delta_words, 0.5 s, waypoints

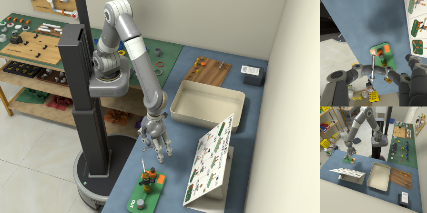R -49 1210 940, -10 99 -12, 74 -1 -67, 2, tips 0 -15 158, 30 95 176, 0 11 160, -30 95 177. Base. Camera 1413, 0 71 70, 100 0 0

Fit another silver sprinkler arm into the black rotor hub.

R left 71 down 25 near 153 tipnear 4 cw 4 tipleft 4 close 2t500506497i500500500m500491495r500500500 B500500500
